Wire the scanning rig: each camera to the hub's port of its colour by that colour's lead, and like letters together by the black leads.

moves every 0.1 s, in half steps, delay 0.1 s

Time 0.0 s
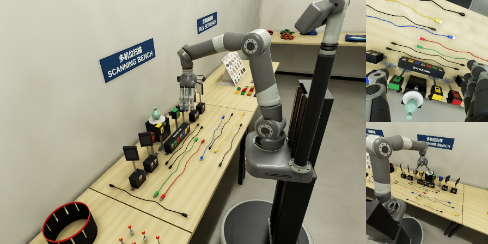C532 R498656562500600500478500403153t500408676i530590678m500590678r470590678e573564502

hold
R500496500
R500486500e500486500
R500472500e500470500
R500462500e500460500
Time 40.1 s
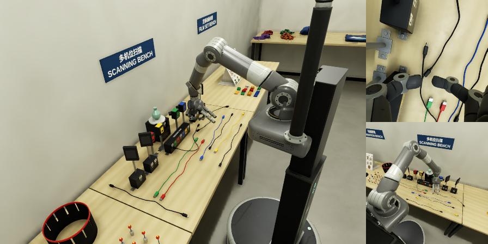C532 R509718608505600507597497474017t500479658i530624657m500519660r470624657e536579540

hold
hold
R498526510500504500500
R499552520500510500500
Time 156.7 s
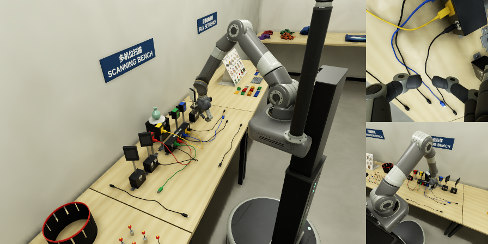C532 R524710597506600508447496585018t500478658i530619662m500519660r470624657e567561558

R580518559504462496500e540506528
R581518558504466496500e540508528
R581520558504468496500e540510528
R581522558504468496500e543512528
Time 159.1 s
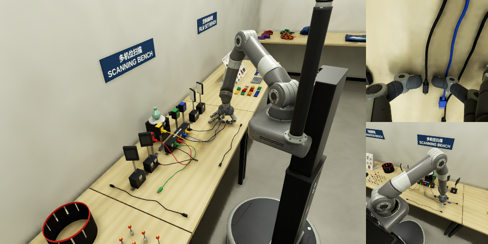C532 R563738622504598517409496541014t500480657i530620661m500517660r470624657e581579578

Rt500503501m500495500
Rt500503501m500495500
Rm500495500
Rt500503500m500495500
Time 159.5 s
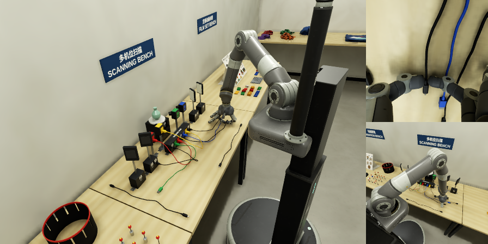C532 R563738621503598517409496541004t500484658i530620661m500511660r470624657e581579578

Rt500504500m500496500
Rt500499500m500499499
R500504500t500502499i500503497m500495497r500498502
R500502500i500502498m500494497r500496504
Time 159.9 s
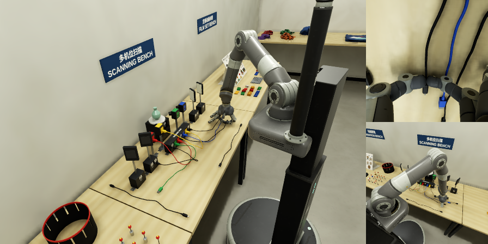C532 R563738621503598517409496541000t500486657i530620661m500509660r470624657e581579578

R500496500i500501499
R501486499501500499500r500498502
R502464490503494503500t500503499
R501446480504486507500i500502498r500499501
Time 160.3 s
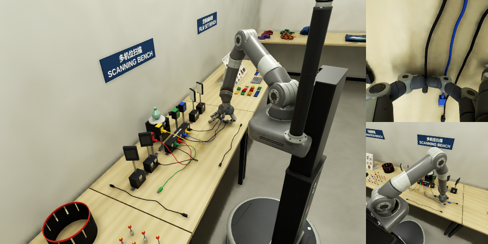C532 R563736621503598518408495540000t500485658i530617663m500508660r470621660e581577577

R501442460508476512500i500502498
R499446441509466516500r500499501
R493454428508458520500e465448439
R490462422508454526500
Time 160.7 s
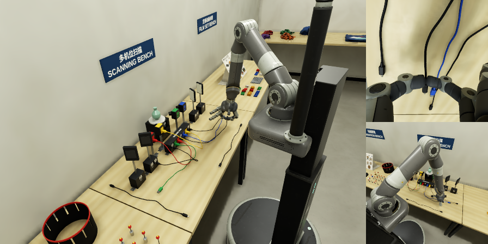C532 R562723611488597523403483518000t500486658i530614666m500508660r470620661e577564566

R493470425505452528500i500505496
R490476427502452528500
R484478430499452528500
R480480431496452528500
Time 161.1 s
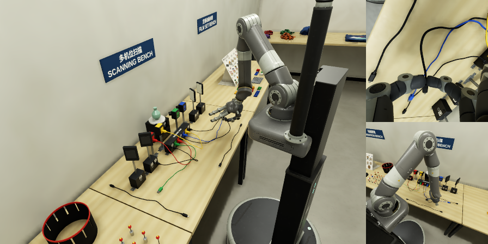C532 R559716594460590517409463482000t500486658i530616664m500508660r470620662e579558561

R477480431493452528500
R473480433491452528500
R466478434488452528500e515516522
R458478435486454526500
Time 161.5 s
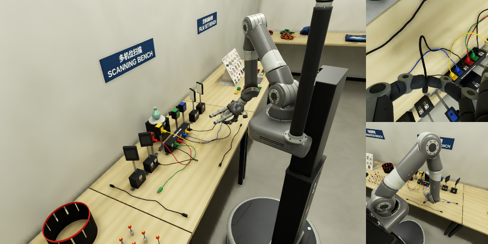C532 R553711578440580495430445454000t500486658i530617664m500508660r470620662e587558565

R450476435484454523500
R440472436482456522500
R427472439485468514500
R417472443491482508500t500504498m500493497
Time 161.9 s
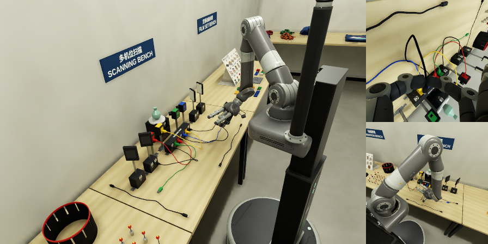C532 R541704562434567465458429443000t500486658i530617664m500508660r470620662e585561567

R408476454t500505497i500502499m500493496r500499501
R406484470499498501500i500501499m500492495r500498502
R403496495t500506497i500499500m500491495r500497502
R403510519i500498502
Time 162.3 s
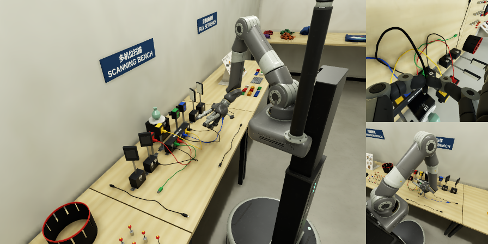C532 R520700554435565459463427443000t500486658i530617663m500507660r470618663e577559562

R404520532t500507496i500495503m500490494r500498501
R405524539i500495504m500489493r500496503
R407524541t500508496m500488493r500494504
R407526541i500496502m500487492r500494504
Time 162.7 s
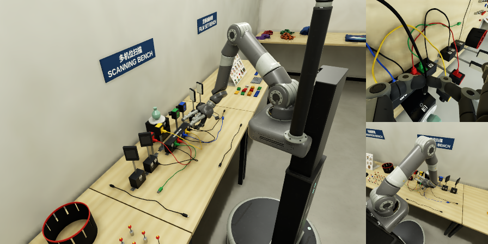C532 R499704561436564459463427443000t500486658i530613667m500508660r470614666e568566563

R415526538t500509495i500499501
R425524534i500499501m500486491r500496502
R444522528i500498501m500485491r500496502
R460518521t500510494i500501499m500484490r500496502
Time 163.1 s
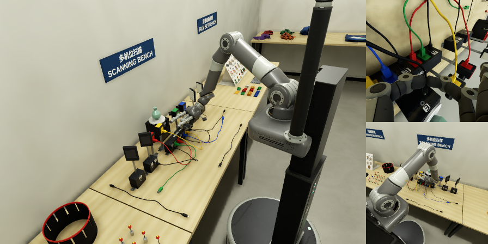C532 R480710568436564459463427443000t500486658i530611668m500508660r470608669e559577565

R477512513i500501499r500497502
Rt500511493i500497502m500483489r500496502
Rt500509495i500493504m500486491r500493504
Rt500507496i500493504m500489493r500492504
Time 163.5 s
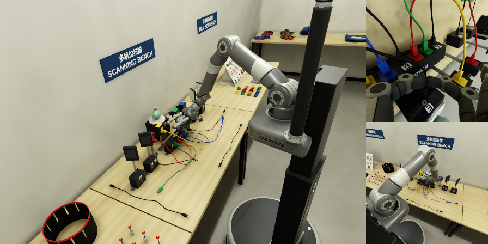C532 R476712570435564459463427443000t500486658i530609669m500508660r470603672e556581566

Ri500494503
R486500508i500494503r500496502
R464502517499500499500i500494503
R454504521497500497500i500494503r500498501
